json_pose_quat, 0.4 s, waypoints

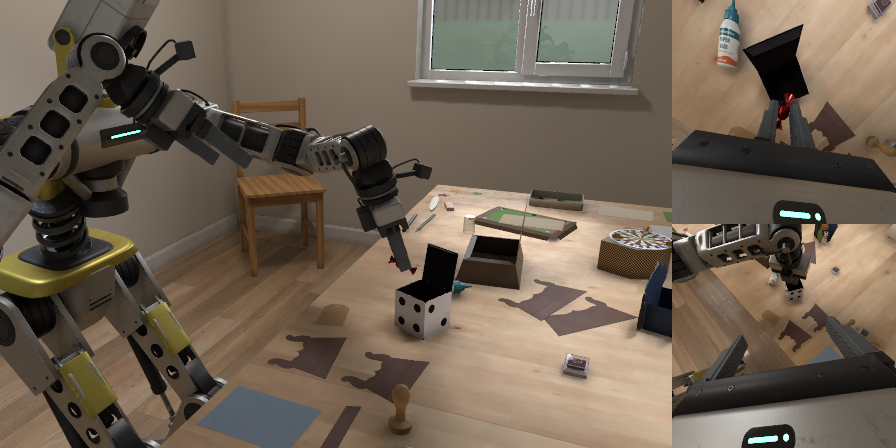R 404 -117 334, 49 58 -66, 83 -54 14, 110. L 615 83 131, 29 16 -94, 49 -87 0, 17. Camera 890 -823 516, -38 87 -32, 92 40 0
{"right": {"position": [0.404, -0.117, 0.334], "rotation": [0.138, -0.785, -0.461, -0.391], "gripper": 0.110}, "left": {"position": [0.615, 0.083, 0.131], "rotation": [0.042, -0.953, -0.251, -0.164], "gripper": 0.017}}

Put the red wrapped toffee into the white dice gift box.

{"right": {"position": [0.404, -0.117, 0.335]}, "left": {"position": [0.631, 0.094, 0.118], "rotation": [0.040, -0.951, -0.273, -0.143], "gripper": 0.015}}
